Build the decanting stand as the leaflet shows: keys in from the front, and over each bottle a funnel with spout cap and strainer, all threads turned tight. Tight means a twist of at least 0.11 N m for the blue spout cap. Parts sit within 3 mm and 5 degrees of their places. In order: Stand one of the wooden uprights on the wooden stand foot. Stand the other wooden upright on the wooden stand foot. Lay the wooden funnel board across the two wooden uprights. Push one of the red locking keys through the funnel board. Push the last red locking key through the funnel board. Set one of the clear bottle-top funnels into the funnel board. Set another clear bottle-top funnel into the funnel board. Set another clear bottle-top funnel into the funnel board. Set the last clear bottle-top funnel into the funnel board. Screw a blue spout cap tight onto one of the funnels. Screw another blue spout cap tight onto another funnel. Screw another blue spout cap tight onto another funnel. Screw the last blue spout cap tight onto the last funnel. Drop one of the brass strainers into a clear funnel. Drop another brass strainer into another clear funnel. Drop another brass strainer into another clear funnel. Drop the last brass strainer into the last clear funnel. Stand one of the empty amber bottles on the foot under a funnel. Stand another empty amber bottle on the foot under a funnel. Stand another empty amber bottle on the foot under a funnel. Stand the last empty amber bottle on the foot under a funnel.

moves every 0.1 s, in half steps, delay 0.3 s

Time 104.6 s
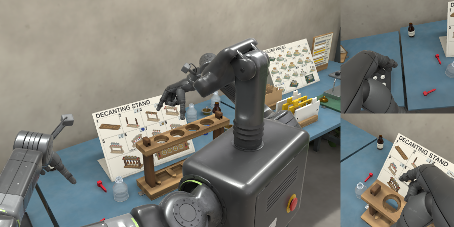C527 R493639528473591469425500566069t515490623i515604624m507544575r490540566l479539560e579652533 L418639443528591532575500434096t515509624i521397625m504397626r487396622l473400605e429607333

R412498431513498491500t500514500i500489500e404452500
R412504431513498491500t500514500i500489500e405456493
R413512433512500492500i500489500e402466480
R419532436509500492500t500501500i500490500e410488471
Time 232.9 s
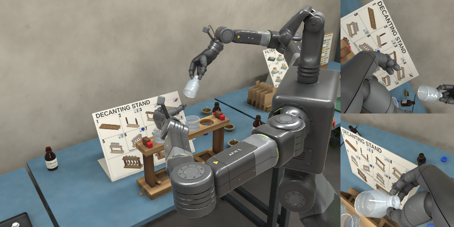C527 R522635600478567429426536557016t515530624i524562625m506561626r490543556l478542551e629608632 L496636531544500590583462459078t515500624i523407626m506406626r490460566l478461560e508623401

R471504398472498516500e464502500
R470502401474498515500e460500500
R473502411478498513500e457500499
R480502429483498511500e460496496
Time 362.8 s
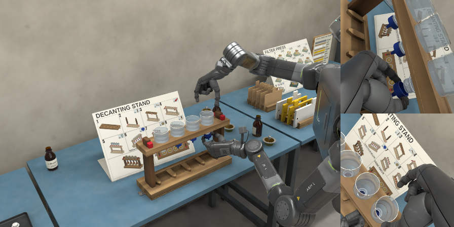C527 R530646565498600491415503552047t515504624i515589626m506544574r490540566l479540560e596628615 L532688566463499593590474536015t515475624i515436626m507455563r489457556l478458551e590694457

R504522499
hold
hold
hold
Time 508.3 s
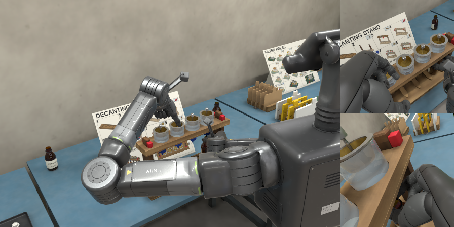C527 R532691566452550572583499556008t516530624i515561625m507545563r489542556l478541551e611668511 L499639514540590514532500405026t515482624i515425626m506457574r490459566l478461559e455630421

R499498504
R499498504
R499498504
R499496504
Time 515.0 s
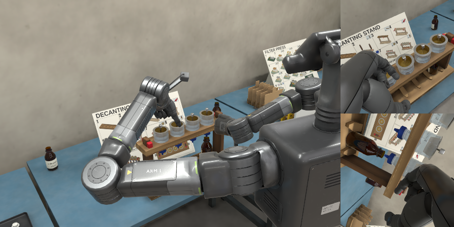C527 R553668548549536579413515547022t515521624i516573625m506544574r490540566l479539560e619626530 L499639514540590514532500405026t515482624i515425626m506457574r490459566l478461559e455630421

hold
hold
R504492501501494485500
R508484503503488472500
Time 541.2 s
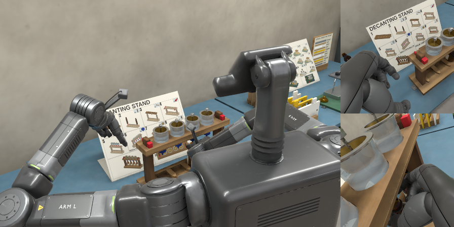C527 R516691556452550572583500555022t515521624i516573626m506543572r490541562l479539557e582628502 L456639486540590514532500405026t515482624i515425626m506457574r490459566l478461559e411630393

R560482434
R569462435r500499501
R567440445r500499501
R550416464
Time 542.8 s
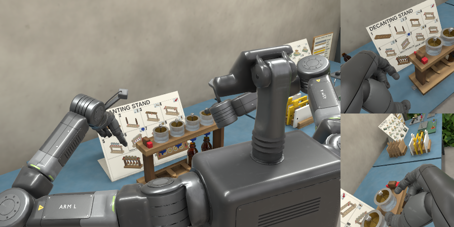C527 R533642539452550572583500555022t515521624i516573626m506543574r490540566l478539559e607596500 L456639486540590514532500405026t515482624i515425626m506457574r490459566l478461559e411630392

B502500503
B508499510
R502498501 B517498521
B527497533
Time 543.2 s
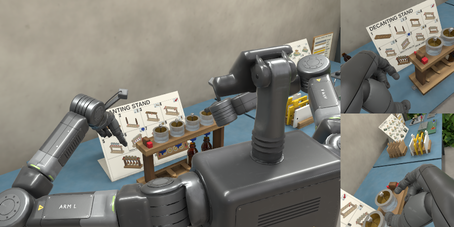C527 R533641539452550572583500555022t515521624i516573626m506543574r490540566l478539559e607596500 L456639486540590514532500405026t515482624i515425626m506457574r490459566l478461559e411630392

B536496544
B544495554
B549495561
B555495568
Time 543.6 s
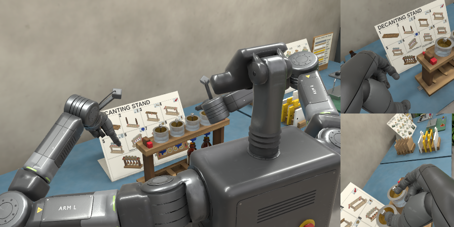C527 R522641544447549569579500561022t515521624i516573626m506543574r490540566l478539559e600596509 L448638486539590517539501408026t515482624i515425626m506457574r490459566l478461559e410630391

B559496573
B563496579
B564496581
B563495579
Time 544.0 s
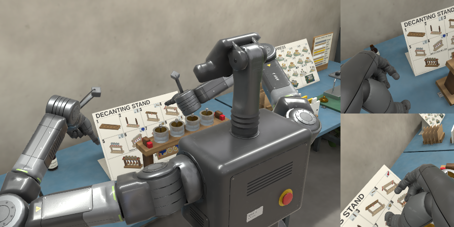C527 R491641559435550558567500574022t515521624i516573626m506543574r490540566l478539559e576596536 L429639488535591523555500416026t515482624i515425626m506457574r490459566l478461559e409630387

B562495577
B559495573
B556495570
B550496563
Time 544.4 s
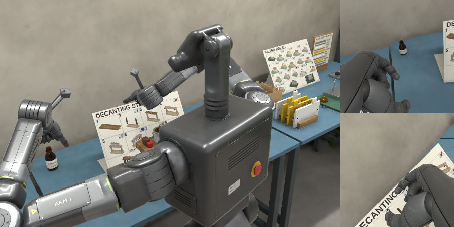C527 R447642568424550541548500588022t515521624i516573626m506543574r490540566l478539559e536596565 L403639485529590531573500431026t515482624i515425626m506457574r490459566l478461559e408630381

B544496555
B536496544
B527497534
B518498524
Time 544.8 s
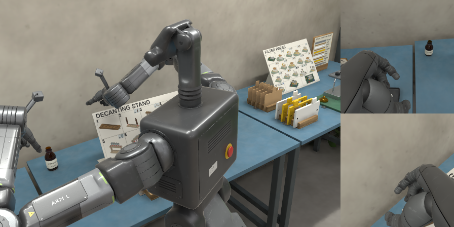C527 R410642567417550526530500595022t515521624i516573626m506543574r490540566l478539559e496596582 L383639477523590536585500447026t515482624i515425626m506457574r490459566l478461559e408630376

B509499511
hold
hold
hold
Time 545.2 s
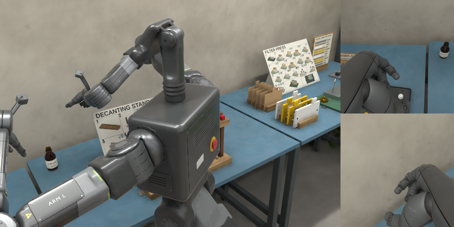C527 R393642564415550518521500598022t515521624i516573626m506543574r490540566l478539559e474596587 L375639472519590538589500455026t515482624i515425626m506457574r490459566l478461559e409629373

hold
hold
hold
hold
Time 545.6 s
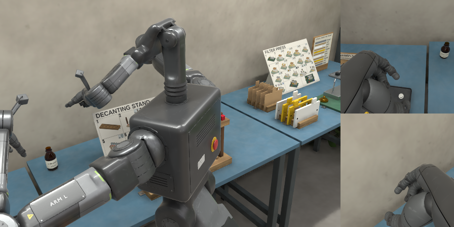C527 R394641564415550518521500598022t515521624i516573626m506543574r490540566l478539559e473596588 L375639471519590538589500455026t515482624i515425626m506457574r490459566l478461559e408630373

hold
R494520501500504500500t500498501i500501500
R480546501500506500500
R466574499500510500500t500498500e451530469
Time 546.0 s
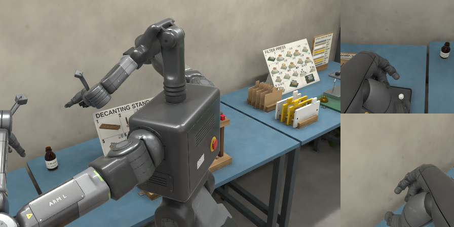C527 R393641564415550518521500598022t515521624i516573626m506543574r490540566l478539559e473596588 L374639472519590538589500455026t515482624i515425626m506457574r490459566l478461559e408630374

R457586499500512500500i499501500e443530457
R453594499500514500500e441544454
R453596501500514500500
R455600500500514500500
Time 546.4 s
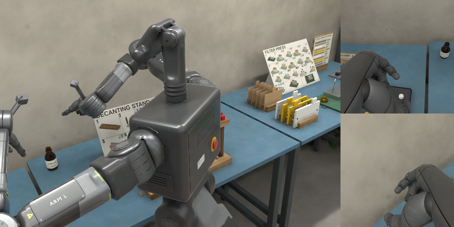C527 R388653564416550523526500597025t515519625i516574626m506544574r490540566l478539559e467600584 L375639472519590538589500455026t515482624i515425626m506457574r490459566l478461559e408630374

R455596500500514500500
R457592499498514501500e465584453
R462584499498512501500e471582452
R469570500500510500500
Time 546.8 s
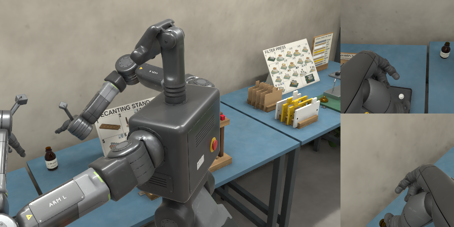C527 R377673564419550531536500593026t515518624i515575626m506544574r490540566l478539559e455612574 L375639472519590538589500455026t515482624i515425626m506457574r490459566l478461559e408630374

R478550500500506500500
R489524501
hold
hold
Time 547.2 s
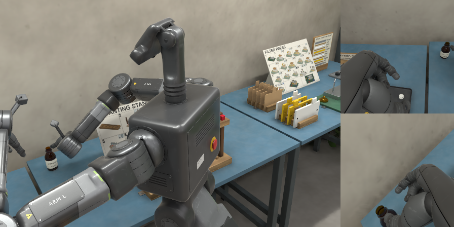C527 R369690564422550538544500590026t515518624i515575626m506544574r490540566l478539559e449628564 L375639472519590538589500455026t515482624i515425626m506457574r490459566l478461559e408630374

hold
R488506508
R472516516500502500500
R463524521
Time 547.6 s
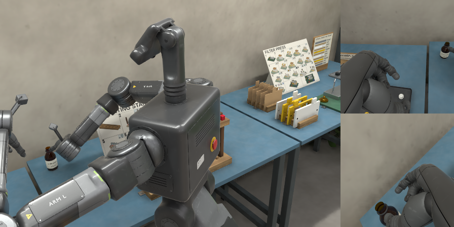C527 R368692564422550538544500590026t515518624i515575626m506544574r490540566l478539559e448631562 L375639472519590538589500455026t515482624i515425626m506457574r490459566l478461559e408630374

R463522519
R468518516e495534473
R476514514e501536479
R488508508
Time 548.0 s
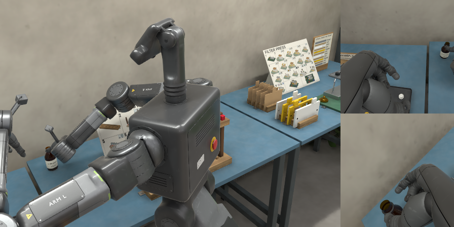C527 R362696567423550539545500589026t515518624i515575626m506544574r490540566l478539559e447635558 L375639472519590538589500455026t515482624i515425626m506457574r490459566l478461559e408630374

hold
R503498501
hold
Rt500503500i500496500
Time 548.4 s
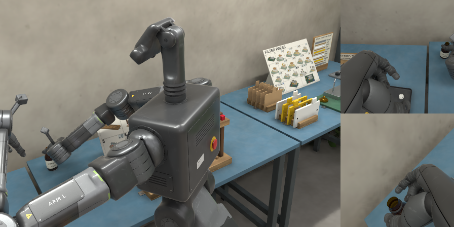C527 R357699570423550539545500589026t515518624i515575626m506544574r490540566l478539559e447641554 L375639472519590538589500455026t515482624i515425626m506457574r490459566l478461559e408629374

Rt500505500i500494500
Rt500505500i500494500
Rt500504500i500494500
Rt500504500i500494500
Rt500504500i500493500
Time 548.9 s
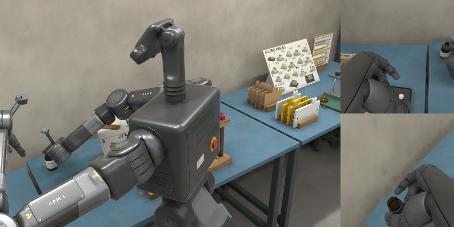C527 R358699570423550539545500589020t515522624i515571626m506544574r490540566l478539559e447641554 L375639472519590538589500455026t515482624i515425626m506457574r490459566l478461559e408629374

Rt500504500i501493500
Rt500504500i501493500
Rt499500500i500497499
Rt500509498i501490497m500500499r500500499
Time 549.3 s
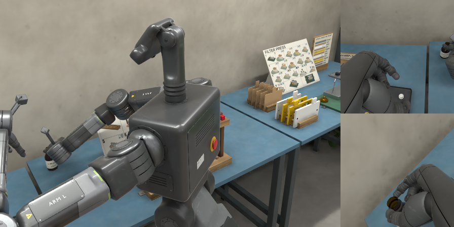C527 R358699570423550539545500589012t515526624i515564626m506544574r490540566l478539559e447641554 L375639472519590538589500455026t515482624i515425626m506457574r490459566l478461559e408629374

Rt501517495i502483494m500500497r500500497l501500497
Rt503523493i504479492
R503494501m500500497r500500497
R503474501t503523493i504479492m500500497r500500497l501501498e501492511
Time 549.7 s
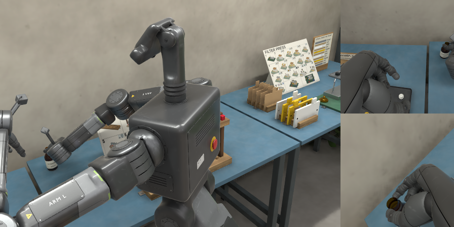C527 R358699570423550539545500589010t515527625i515560626m506544574r490540565l478539559e447641554 L375639472519590538589500455026t515482624i515425626m506457574r490459566l478461559e408629374

R504450500t501516495i501484494m500500497l501501498e502476521
R512426496t501510498i499490497m500500497r500500497l500500498e503456532
R522412491t503511497i500488496m500500497l500500498e506444538
R531402486t503514496i502486495m500500497r500501497l500500498
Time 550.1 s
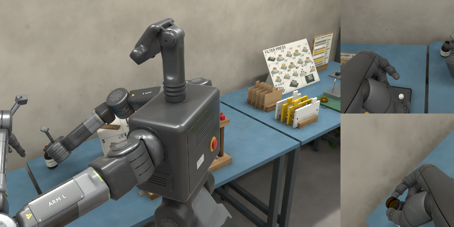C527 R358696570423550539545500589008t515528624i518560626m506544570r490540562l479540556e447640555 L375639472519590538589500455026t515482624i515425626m506457574r490459566l478461559e408630374

R537400484t503517495i503484494m500500497l500501498
R540400482t502519494i503482493m500500497r500501498l500501498
R540400482t502521494i503480493r500501498
R538400483t502523492i503479491m500501498l500501499e514428518
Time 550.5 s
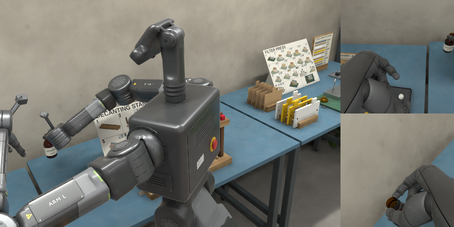C527 R362678567422550538544500590009t516528624i516560626m506544566r490540559l479540553e448629563 L375639472519590538589500455026t515482624i515425626m506457574r490459566l478461559e408630374

R538400483r500501499e513418507
R540400482i504478491r499502499e515414503
R540402482t503522493e520422503
R540398482e522422500
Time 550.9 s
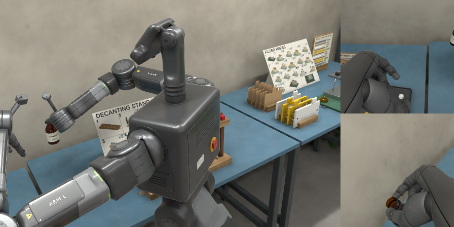C527 R370658564422550538544500590009t515529624i515560626m506545563r490541556l478541551e451616569 L375639472519590538589500455026t515482624i515425626m506457574r490459566l478461559e408630374

R538404483e524422494
R537406484e527422491
R535414485e529422486
R528432488e527432482
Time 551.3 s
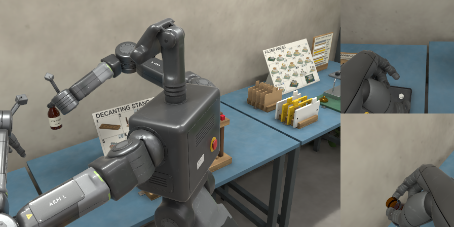C527 R378638560422550538544500590009t516529624i516560626m506545563r489543556l478542551e456599570 L375639472519590538589500455026t515482624i515425626m506457574r490459566l478461559e408630374

R521450492e521444480
R512474496e513468487
hold
hold
